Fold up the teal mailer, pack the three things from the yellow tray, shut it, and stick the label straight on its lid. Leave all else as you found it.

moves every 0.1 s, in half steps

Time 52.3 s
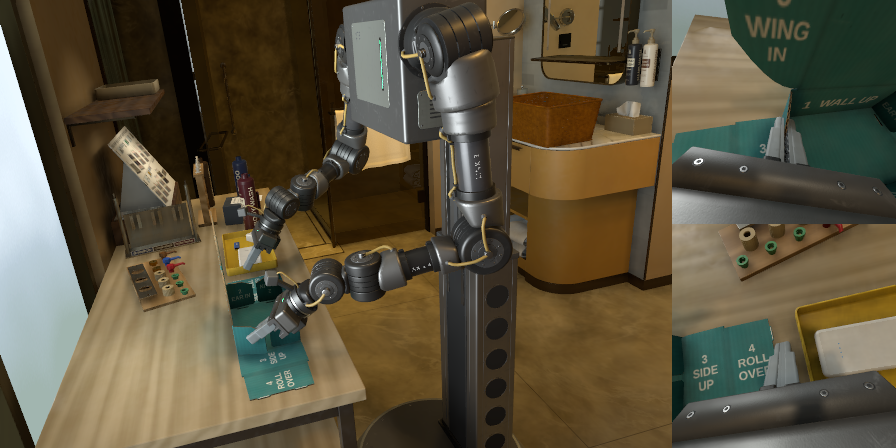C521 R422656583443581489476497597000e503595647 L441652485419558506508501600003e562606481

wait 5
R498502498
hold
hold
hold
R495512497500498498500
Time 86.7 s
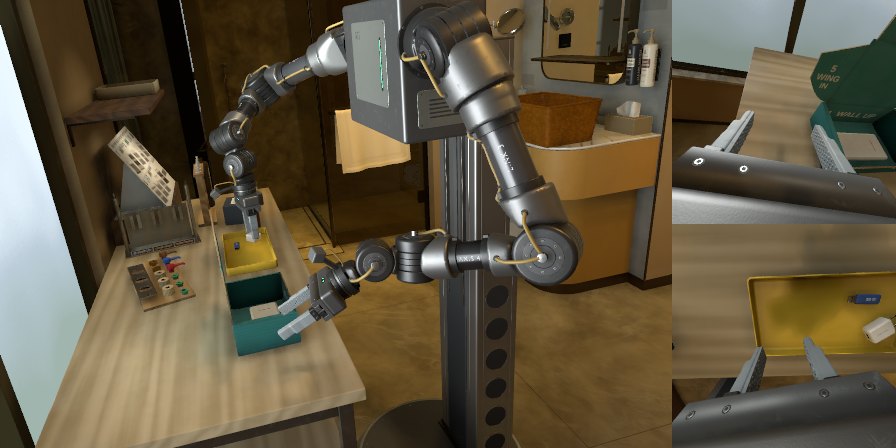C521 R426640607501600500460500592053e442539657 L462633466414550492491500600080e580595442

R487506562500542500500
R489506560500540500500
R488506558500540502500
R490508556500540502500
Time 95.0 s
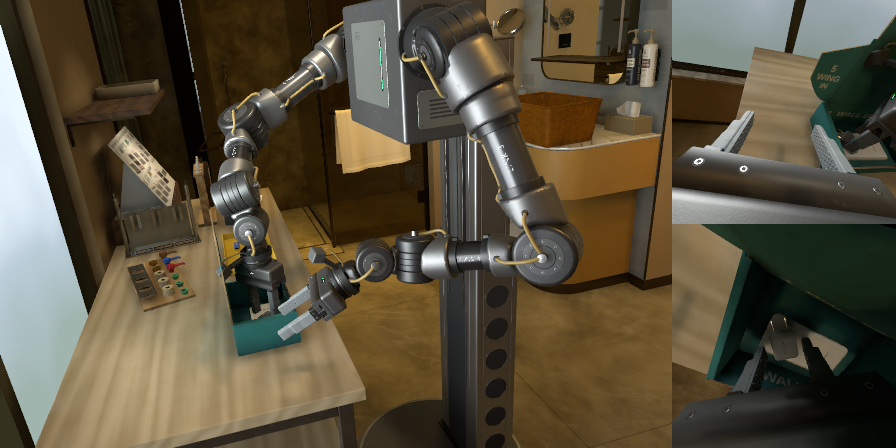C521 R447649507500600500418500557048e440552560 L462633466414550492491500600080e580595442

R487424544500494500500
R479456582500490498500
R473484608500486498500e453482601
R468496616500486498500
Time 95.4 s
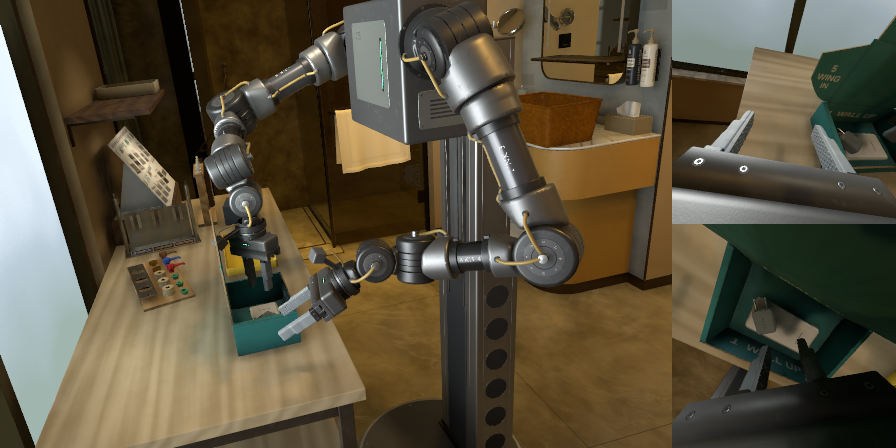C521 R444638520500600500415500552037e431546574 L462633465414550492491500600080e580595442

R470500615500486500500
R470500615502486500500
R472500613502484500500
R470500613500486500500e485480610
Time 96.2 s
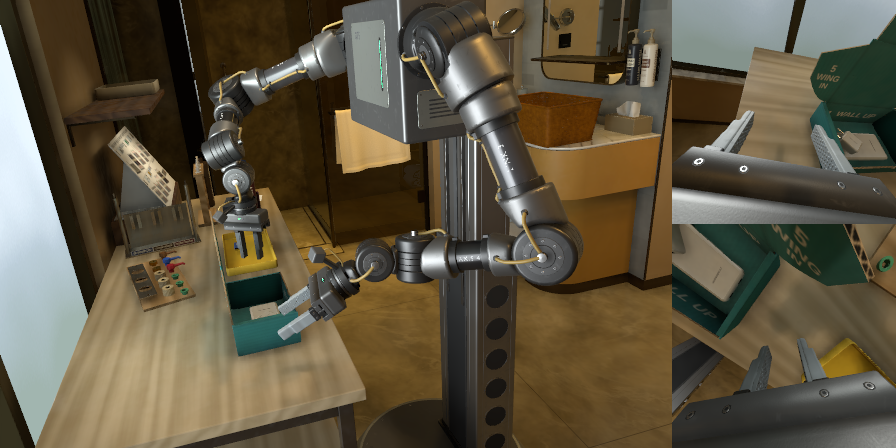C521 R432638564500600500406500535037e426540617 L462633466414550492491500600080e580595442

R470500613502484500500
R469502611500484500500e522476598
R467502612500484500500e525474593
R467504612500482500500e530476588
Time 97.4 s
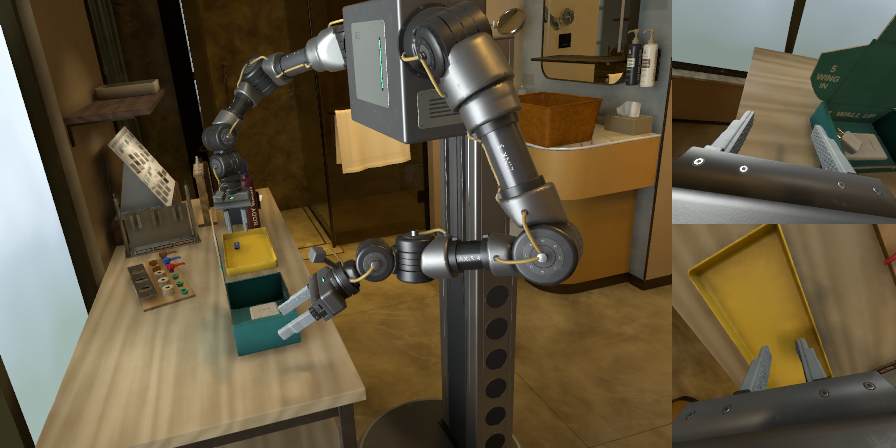C521 R410644627501600500400501492037e441531659 L462633466414550492491500600080e580595442

R468512577500478502500
R479506552500486502500
R490504527500492500500
R494502511
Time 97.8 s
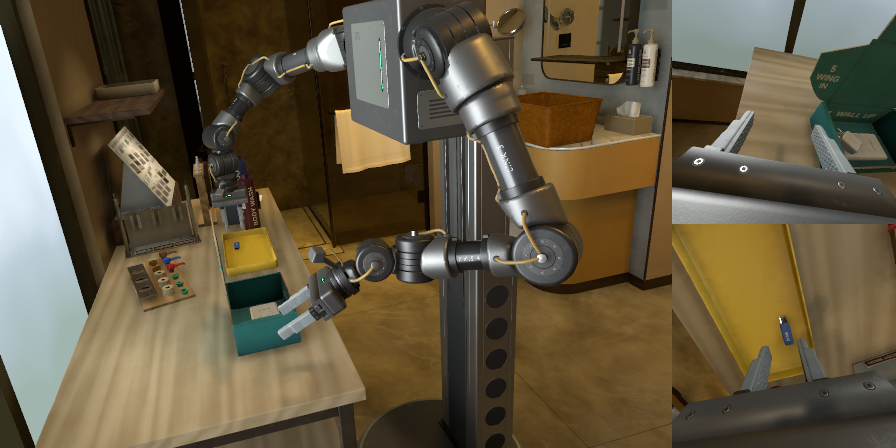C521 R406645639501600500402501481037e442531661 L462633466414550492491500600080e580595442

hold
R500500500
hold
hold
R498520500
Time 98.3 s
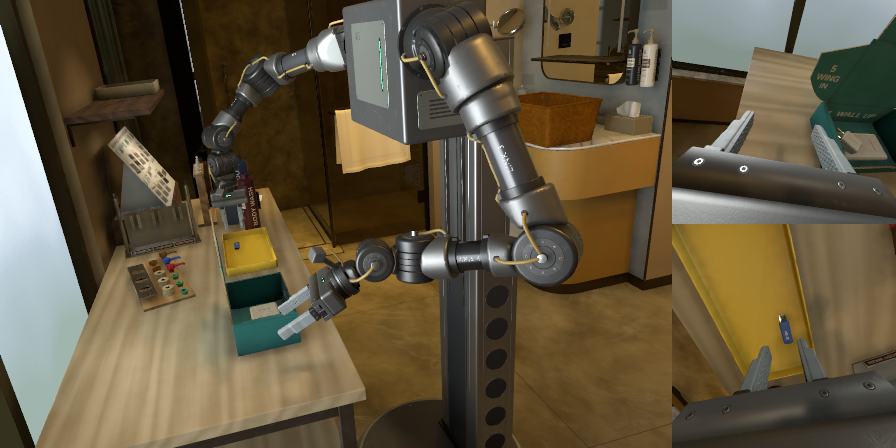C521 R405646640501600500402501480037e442531660 L462633466414550492491500600080e580595442

R496540501
R496558501
R496564501
R498560500500498502500
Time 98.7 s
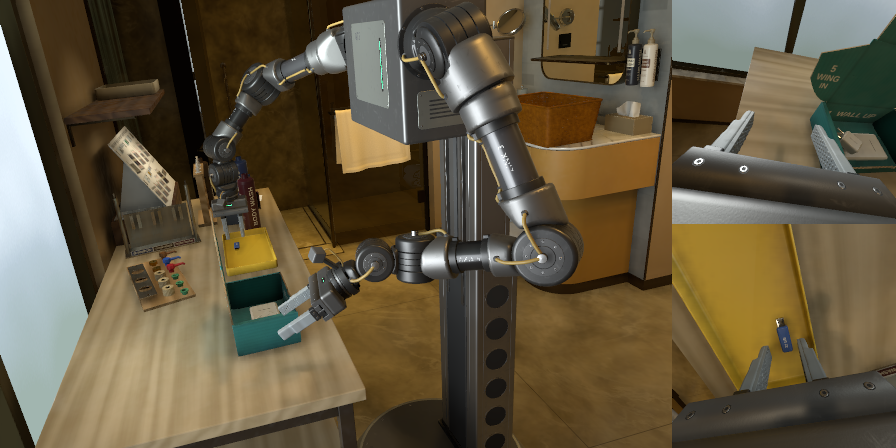C521 R405655640501600500402501480037e441538656 L462633466414550492491500600080e580595442

R500546500
R502526500
hold
hold
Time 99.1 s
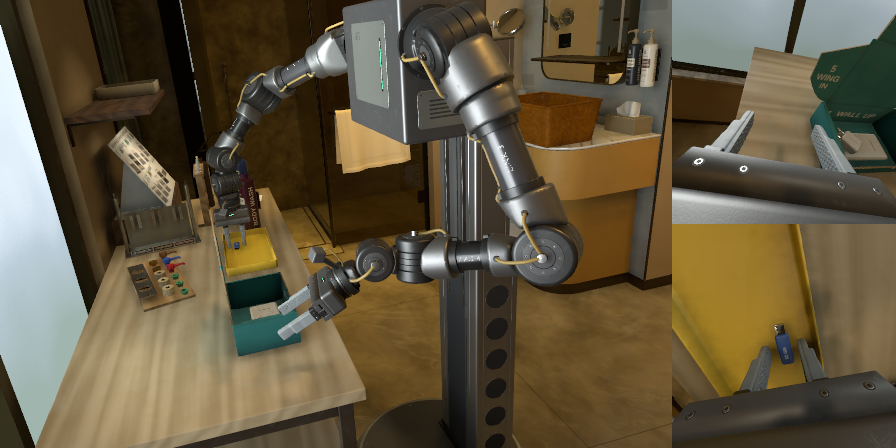C521 R405662640500600500402500480037e441543653 L462633466414550492491500600080e580595442

R498498500500500500474
hold
R500500500
hold
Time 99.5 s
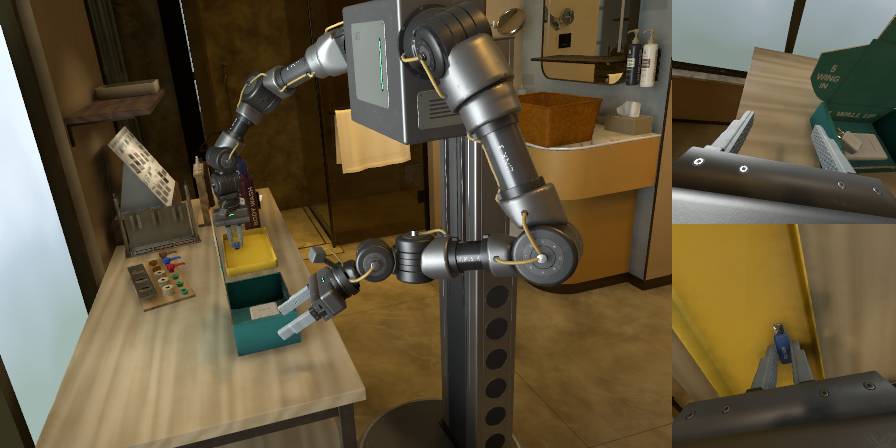C521 R404662640500600500402500480018e441543653 L462633466414550492491500600080e580595442

hold
hold
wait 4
R500480500
R501458496e497464515
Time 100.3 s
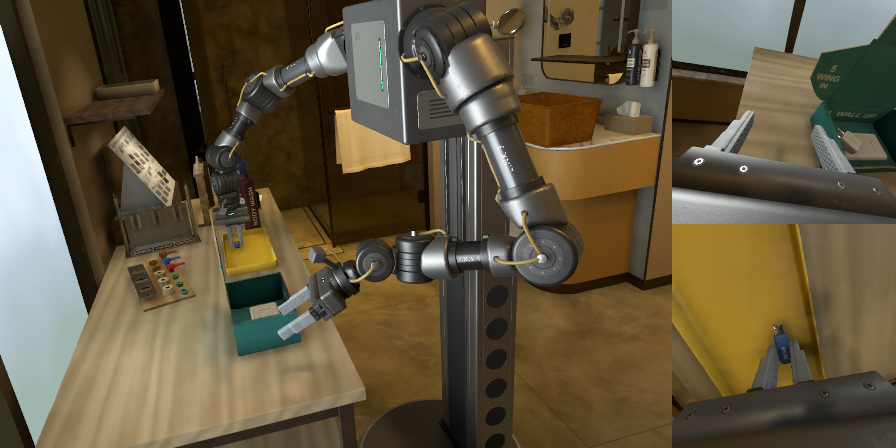C521 R404659640500600500402500480017e441542654 L462633466414550492491500600080e580595442

R508440474
R519440449
R527458418
R531480399
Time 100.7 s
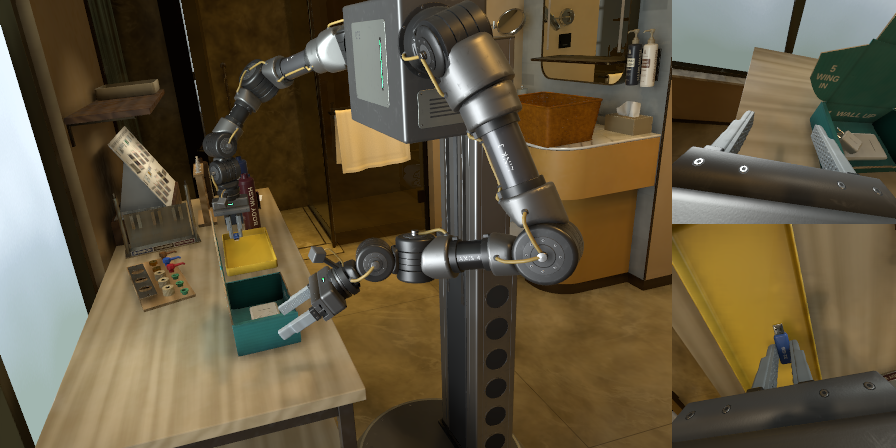C521 R408650629500600500402500480017e440534657 L462633466414550492491500600080e580595442

R537496389502498498500
R536500385e470508449
R537498389500498500500
R537496389
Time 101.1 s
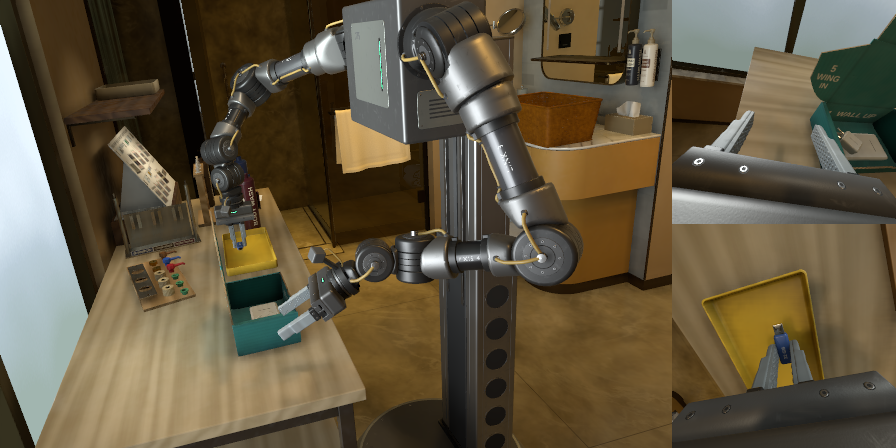C521 R415649607500600500402500479017e435536648 L462633466414550492491500600080e580595442

R538496387500498500500
R536498387500498498500
R536498387e474520420
R536498387500498500500e475516415
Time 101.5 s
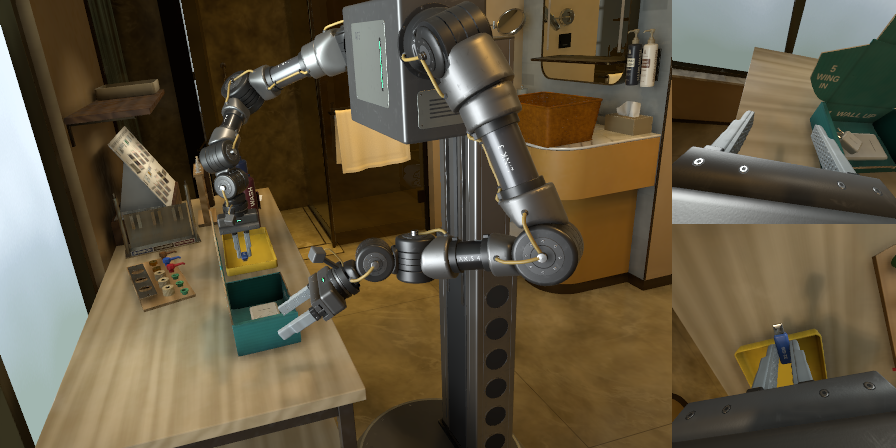C521 R422649586501600500403501478017e430540634 L462633466414550492491500600080e580595442

R537492389e479514413
R537484391500498500500e480508412
R536470394e483498414
R534460396500498500500e484492411
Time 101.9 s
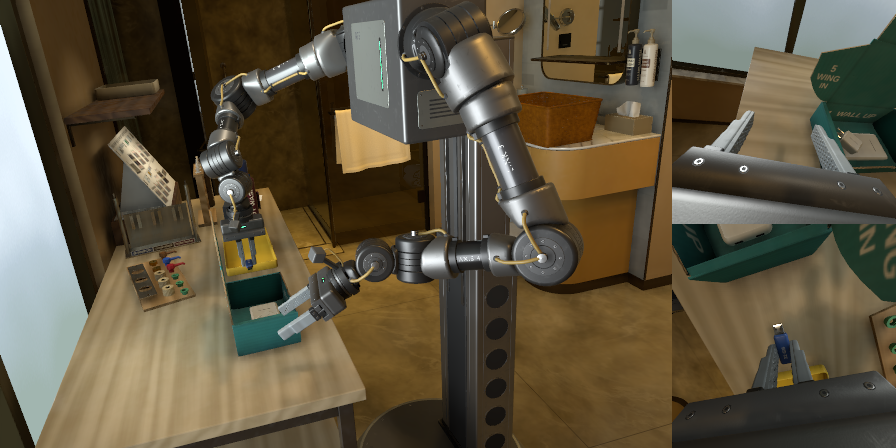C521 R430645565501600500403501476017e426542617 L462633466414550492491500600080e580595442

R534456396500498500500e488488408
R534462394500496500500
R535474392
R537486389
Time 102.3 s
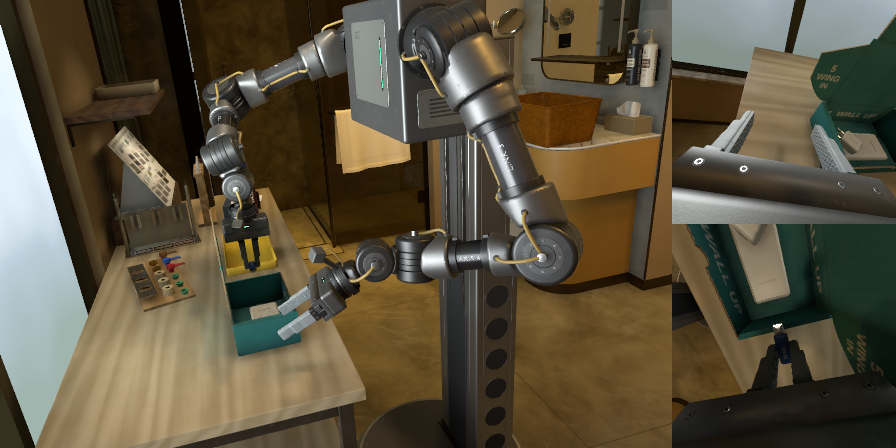C521 R436638544501600500403501475017e425540599 L462633466414550492491500600080e580595442

R537496389
R536506394500498500500
R526540423e528528416
R516574453e531546446
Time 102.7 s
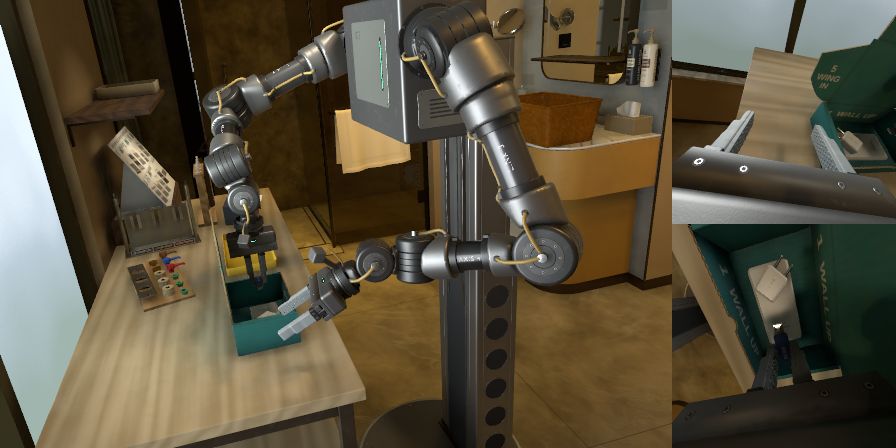C521 R442643526501600501403501474017e429544579 L462633465414550492491500600080e580595442

R506588482498500500500e529552473
R501574496
R498554502
R500538502500500500513
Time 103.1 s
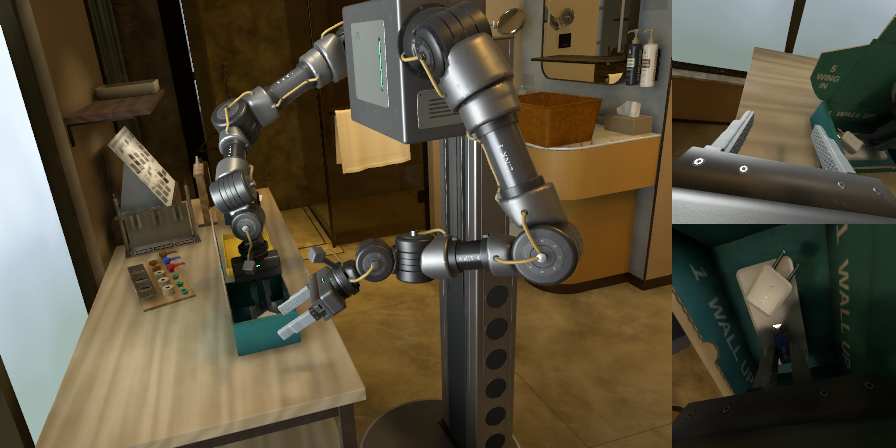C521 R443656525501600500403501474017e434552575 L462633466414550492491500600080e580595442

R500520500
hold
hold
hold
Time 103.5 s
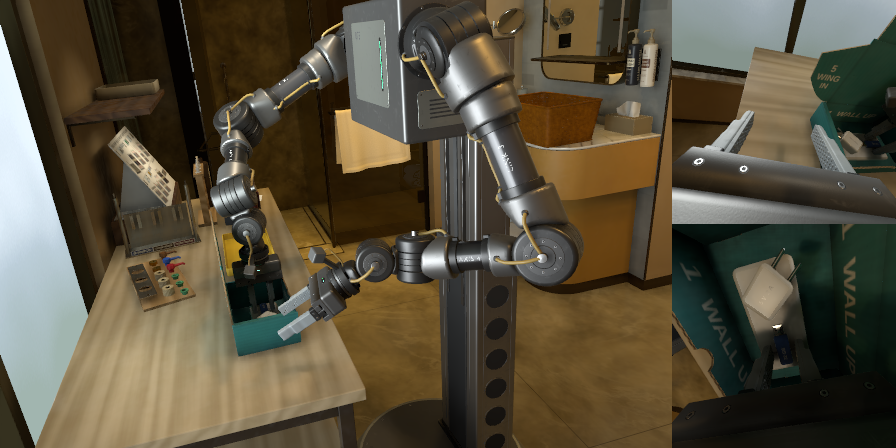C521 R443658524501600500403501474030e435554575 L462633466414550492491500600080e580595442

hold
R500476502
R500450500
R498418498
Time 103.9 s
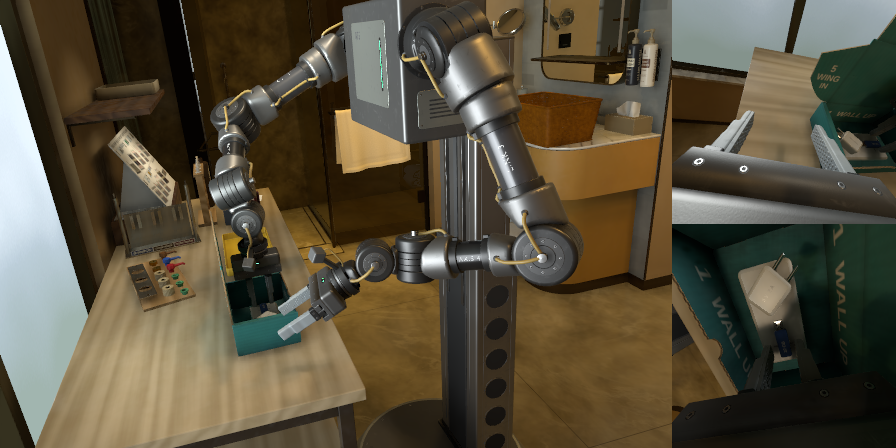C521 R443652525501600500403501474030e433552576 L462633466414550492491500600080e580595442

R500404500497498503520
R497414497486496509500 L497502505
R495436497475492518500e473464553 L494504510
R495462497470492521500e480482560 L491504514
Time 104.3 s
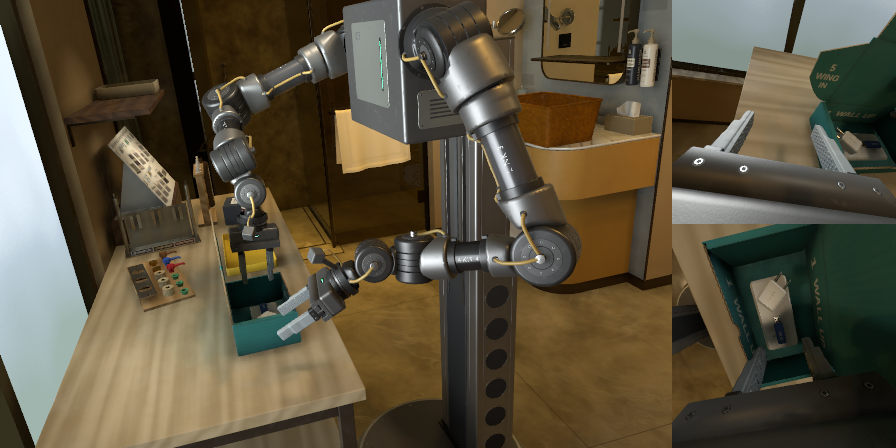C521 R442637524493599489405490471050e428543582 L462633467414550492491500600080e579596443

R495474497468490523500 L489504517
R495480495466490524500 L491506514
R494480493464490524500 L491506514
R494480493464490524500 L490504512
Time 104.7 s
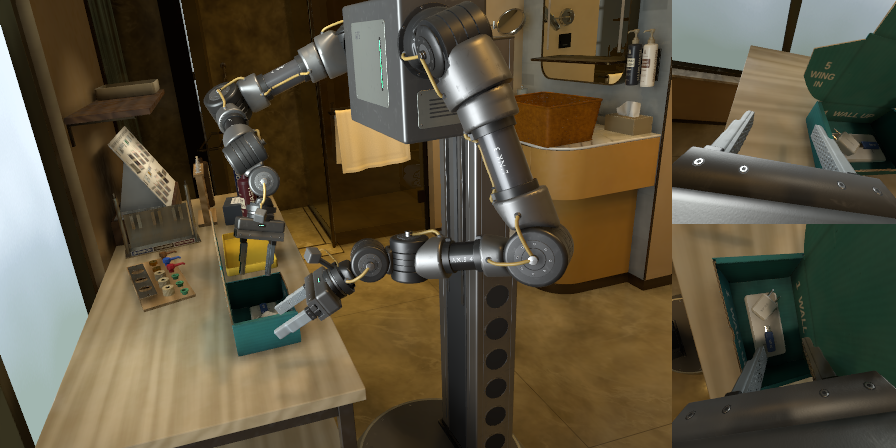C521 R441632523479592467410468470050e426544595 L460634469414550492491500600080e578597446

R497480495466490524500 L491504514
R497478495466490524500 L491506514
R497474495466490524500 L491506514
R495466495465490526500 L489506515
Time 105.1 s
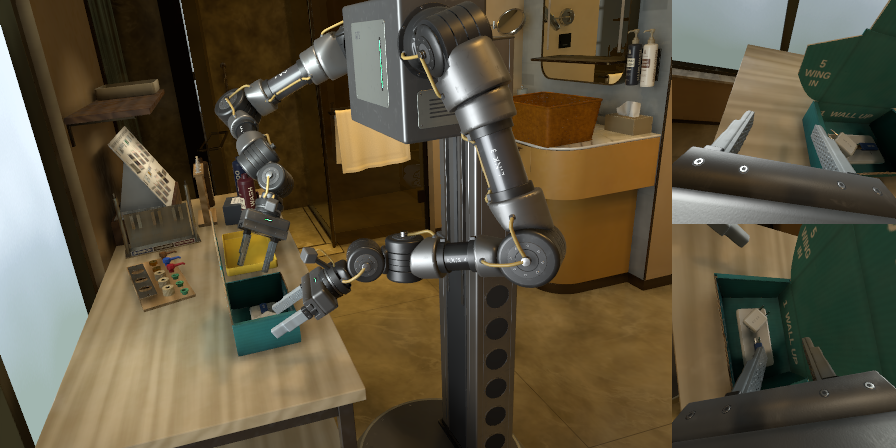C521 R440628521468578446419448473050e429550612 L458635472414550492491500600080e576599449

R493454495468492530520 L489508517
R487432495472494533500e529534555 L486512520
R480412492479500535500e521528532 L484512522
R475392489487504536500e514524509 L482514520
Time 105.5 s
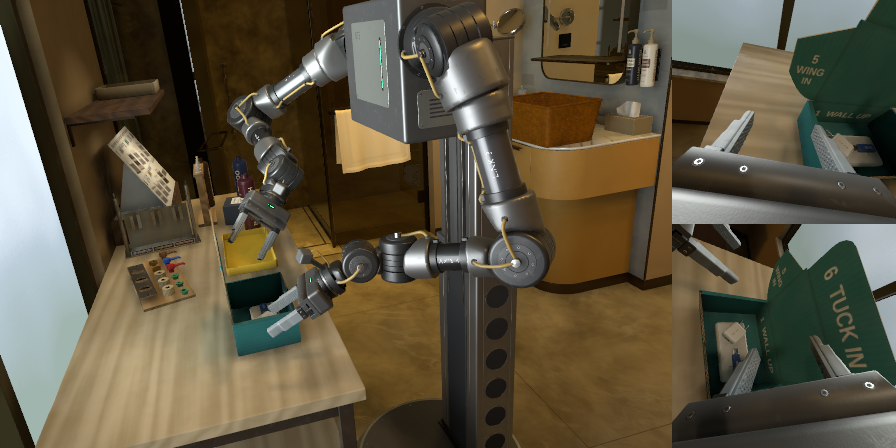C521 R438614521455560434432429481070e434556624 L455638476414550492491500600080e573601453

R475388489495510534500e516534490 L482514518
R479404490500510527500 L485512514
R487436495502508518500 L490508510
R489464496
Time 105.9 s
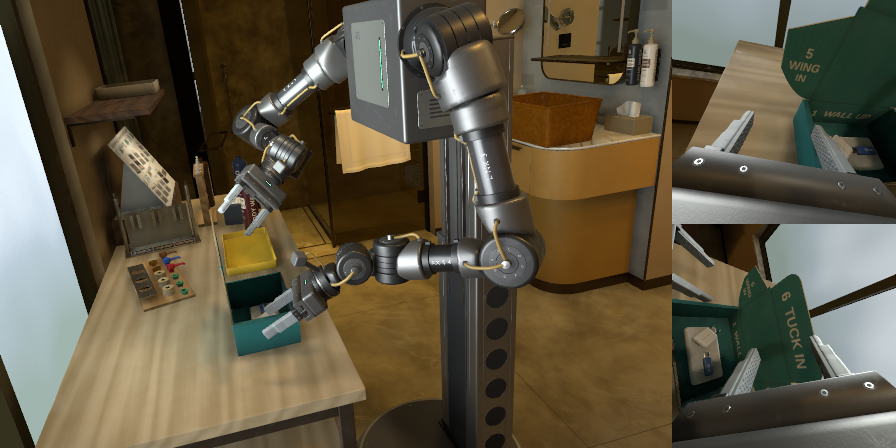C521 R435598520443553437443419484070e437563621 L452640479414550492491500600080e570602457

R493482495 L498502502
hold
hold
R498500498500500502500
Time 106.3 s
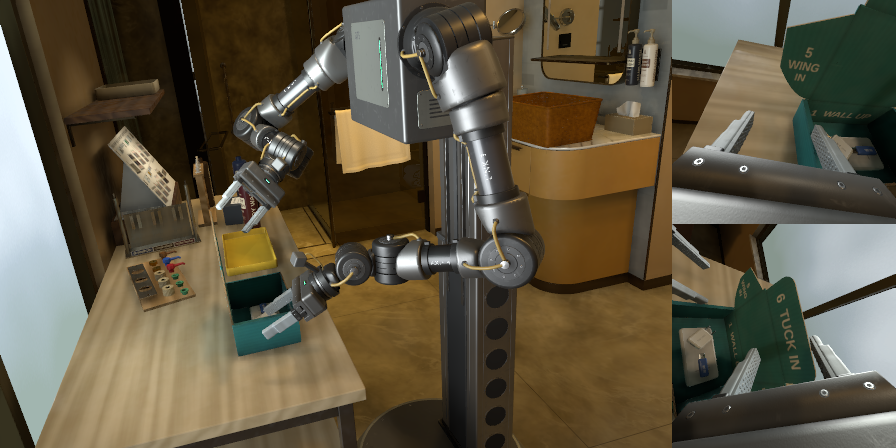C521 R434597520442552437444419485070e438564620 L452640479414550492491500600080e570603457

hold
hold
hold
R485502495500504502500 L500504500
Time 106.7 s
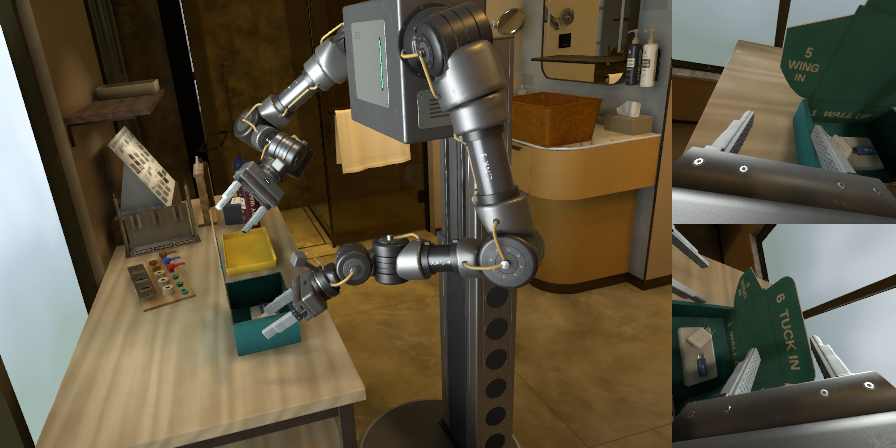C521 R434597520442552437444418485070e438565620 L452640479414550492491500600080e570603457

R469506490502508502500 L500510500
R456510485507510503500 L500514500
R449510485509510502500e477468491 L500516500
R452510488507510503500e487482495 L500514500
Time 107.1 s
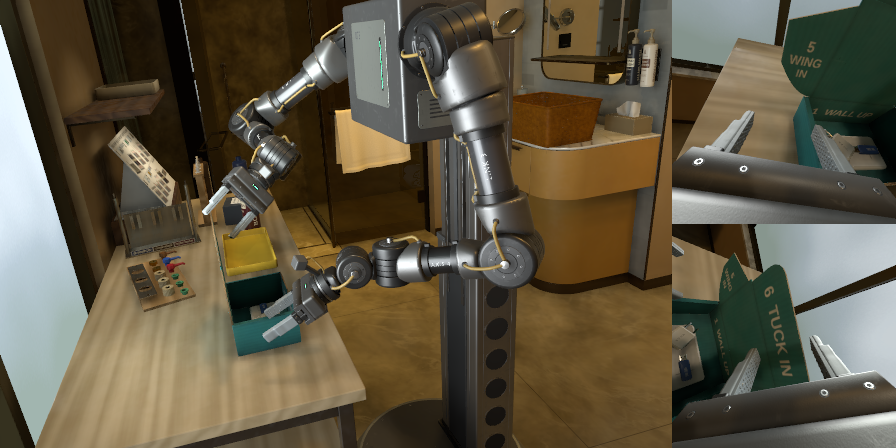C521 R425598517437553444445418485070e435561618 L452642479413549492491499600080e570603457

R461508490504510501500e502502500 L502516500
R478506495e524536507 L502516500497500497500
R491502498502502500500e544562513
Re559578516
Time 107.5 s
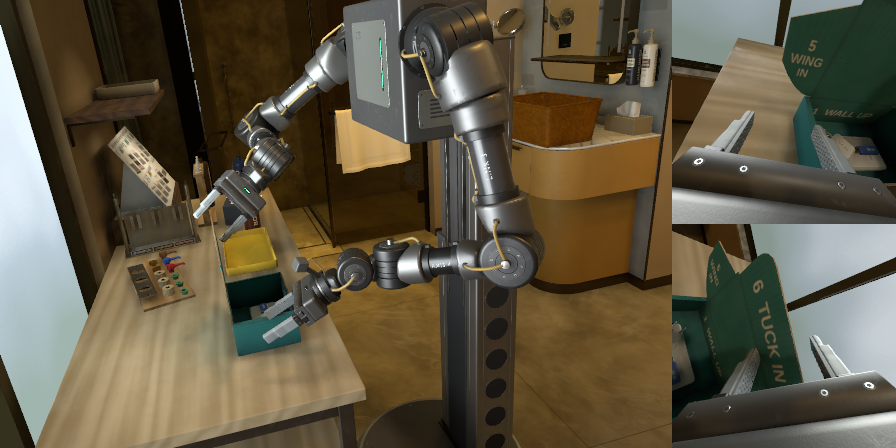C521 R421599516435554447445418486070e439566619 L452642479413549492490498600080e570603457

Re568580510
Re570578503
Re573574496
Re578572491
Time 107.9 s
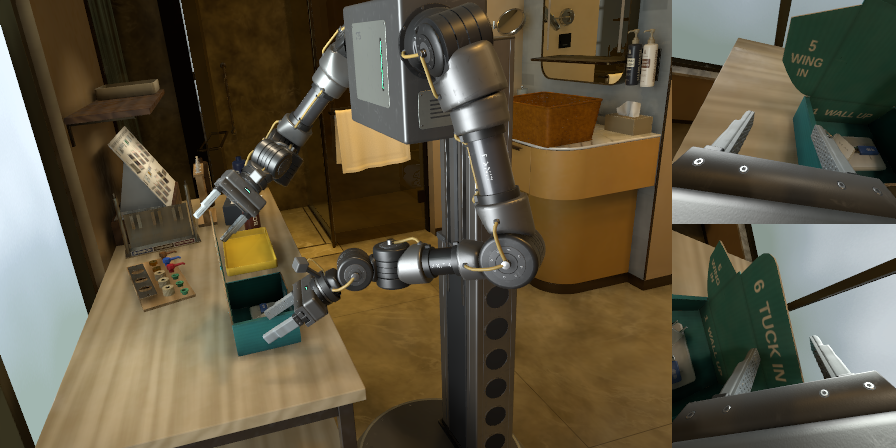C521 R421599516435554447444418485070e452581620 L452642479413548492490498600080e570603457

R498500498e584568483
Re587566479
Re592562469
Re594558463
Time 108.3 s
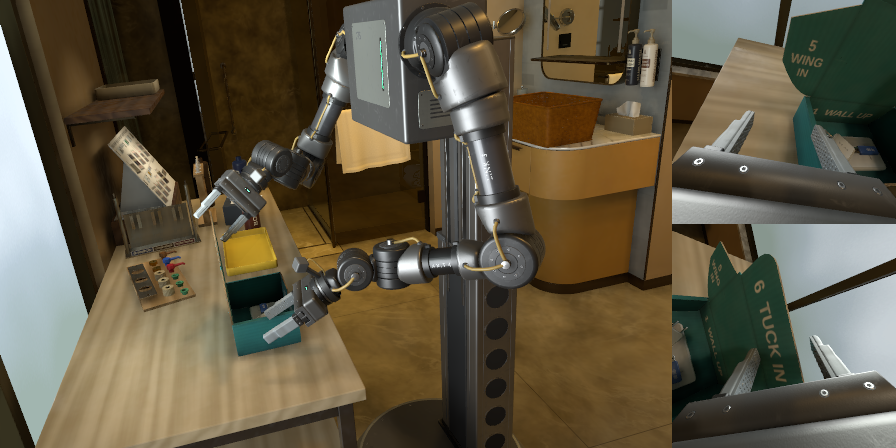C521 R422599516435554447444418485070e469594616 L452642479413548492490498599080e570603457

Re598552454
R502506500499500506460e590540462
R515514503496500517460
R524522507492500528460
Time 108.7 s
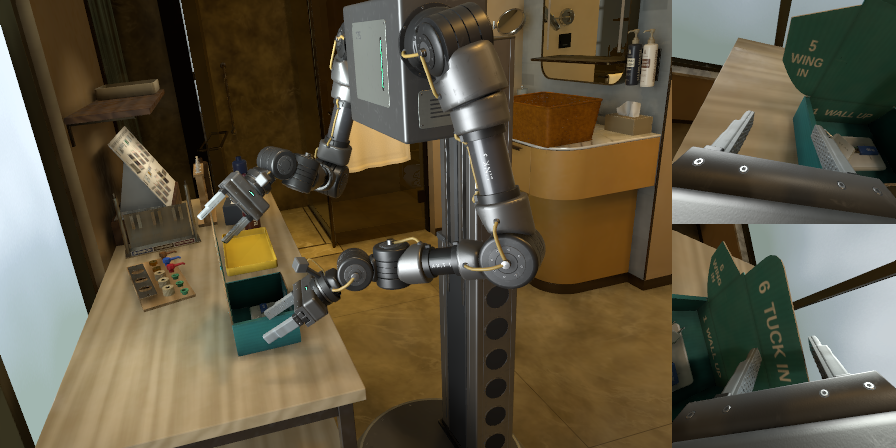C521 R423601516431548445450414487059e486602610 L452642479413548492490498599080e570603457

R527526510490500537460
R527534510490502539460
R523554509494502536467
R513560505493500534500
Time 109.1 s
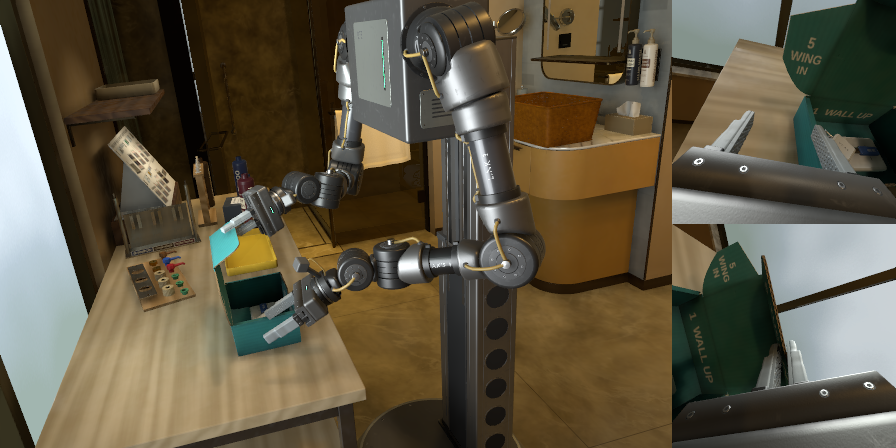C521 R429605518421524443476403493010e497604616 L452642479413548492490498599080e569603457

R505530503490500537500
R509522502488500539500
R506514501488500539500
R504512499489498541500
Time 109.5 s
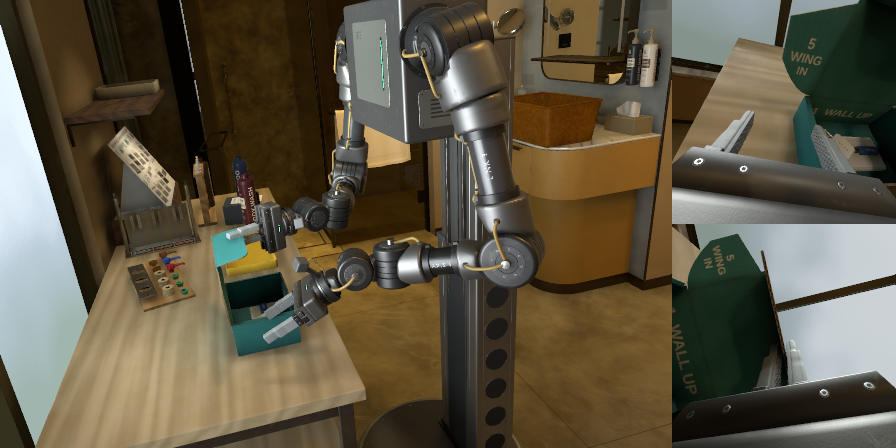C521 R430609519418498443502400501010e502605618 L452642479413548492490498599080e570603457

R500510498488498539500
R498510498489500541500
R497508497489500541500
R497508497488500539500
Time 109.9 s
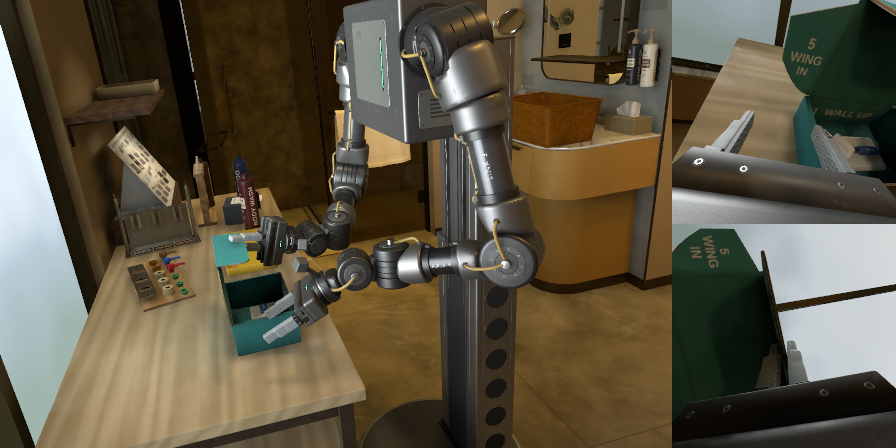C521 R431610519422471444530405508011e502605614 L452642479413549492490498599080e570603457

R498506498489498535500
R498504498492498526496
R497502497495500515509
R498494498500500502529
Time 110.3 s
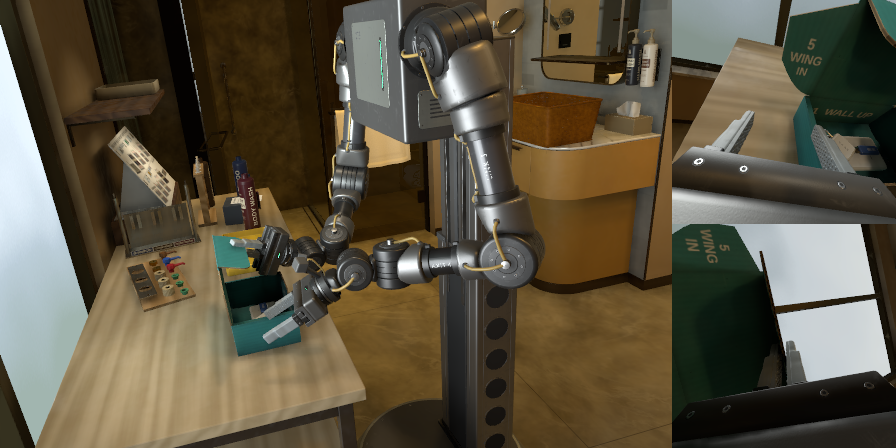C521 R431612518427458445543410512010e502606607 L452642479413549492490498599080e570603457

R498478500502500489500
R500474500507500476540
R500470500509500465528e491494551
R500466500510500461500 L502512500
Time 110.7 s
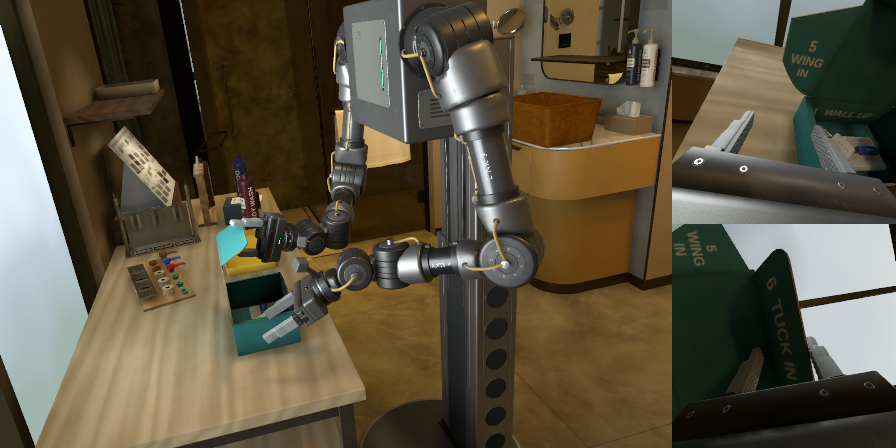C521 R431606519422473444527404508060e501605614 L452642479413548492490498599080e570603457

R500468500510500461500
R510474510510500463500
R539484530508498472500
R561496546506498480500
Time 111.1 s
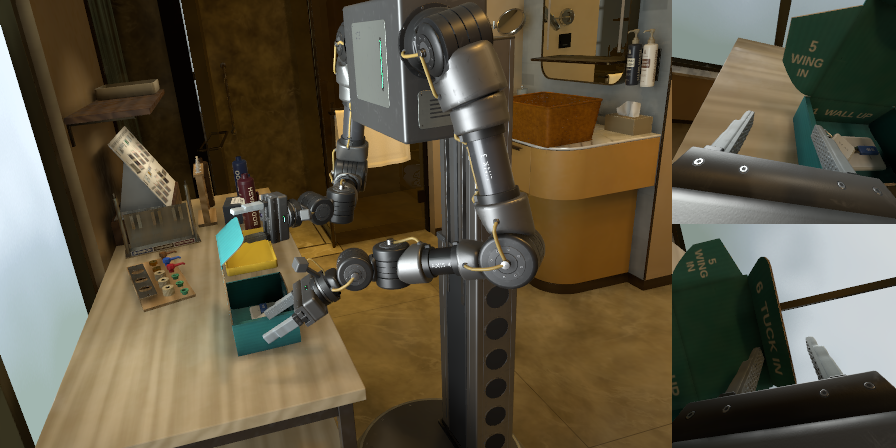C521 R435601522418495442505400502060e502604621 L452642479413549492490498600080e570603457

R561502544503500487500
R541500530502500491500
R520500514
hold
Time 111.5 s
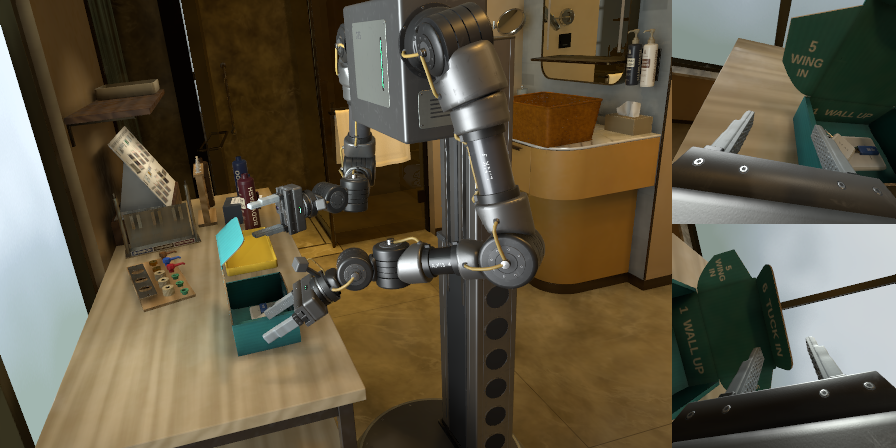C521 R443601528418500442500400500060e509603629 L452642479413549492490498599080e570603457

hold
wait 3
R498502498
R497502497
hold
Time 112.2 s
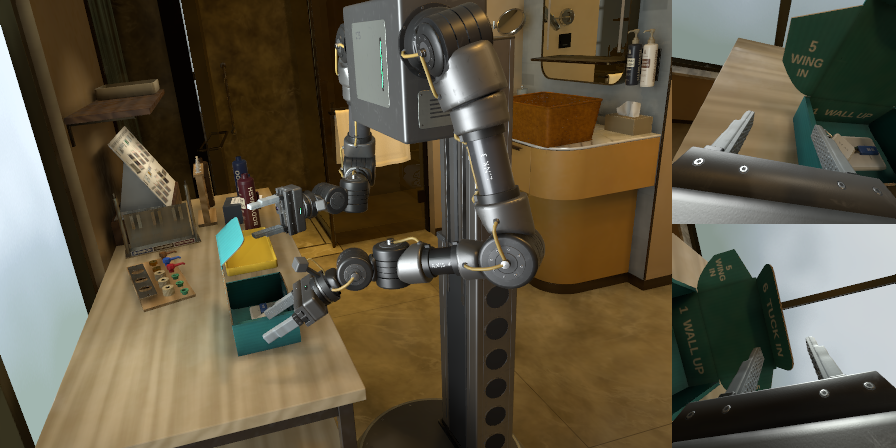C521 R443601527418500442500400500060e509603629 L452642479413549492490498599080e570603457

hold
hold
R492506512490504494530 L505506493495502495510
R487512525479506486500 L506498489
R484516536469508482500 L508490482
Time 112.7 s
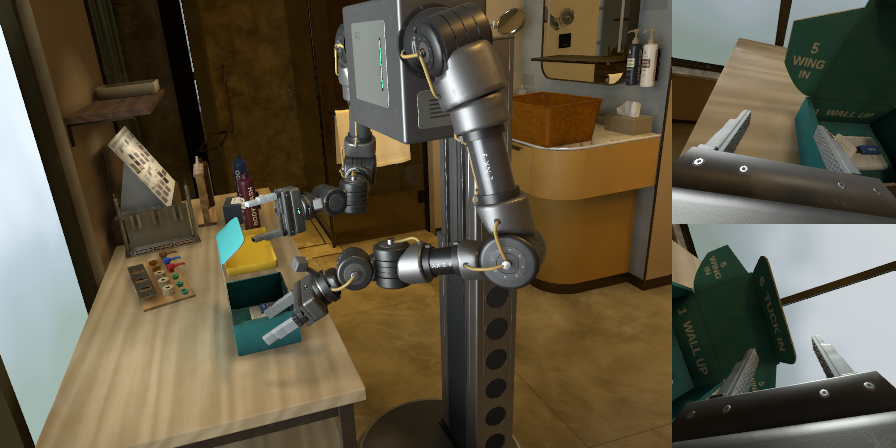C521 R441603530417499444495401509082e510603629 L452642478413550492491499600090e570602456

R482516541467508481500e501494522 L510484481
R483518543467508479500 L510478479
R481518543466508477500 L508476480
R481520543466510477500 L505476478
